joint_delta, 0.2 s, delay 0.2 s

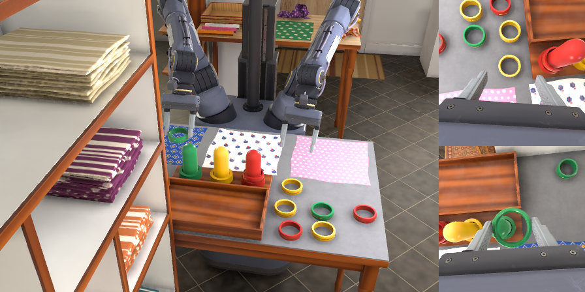R joints -28 16 -12 100 -32 44 30, 528 -161 176, 49 0 -87, 0 -100 0, 67. L joints 1 7 8 113 -30 35 13, 479 211 137, 49 -9 -87, -17 -99 0, 84. Torso joints 400. Base. Camera 1716 233 940, -82 -18 -55, -21 98 -2

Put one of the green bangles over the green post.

R468531502507477486563490 L507546471534447418537500 B500500500
